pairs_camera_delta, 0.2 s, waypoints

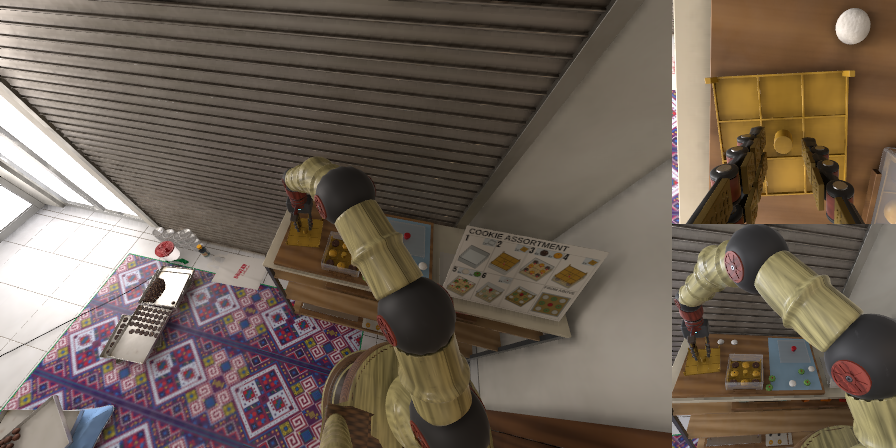R -136 8 1050, 1 57 82, 99 8 -7, 35. Base. Camera 945, -1 -56 -83

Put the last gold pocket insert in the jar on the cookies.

position x=+1 y=+1 z=+1 rotation rx=+0.1 ry=+0.0 rz=+0.1 | base forward=+0 left=+0 turn_left=+0.0
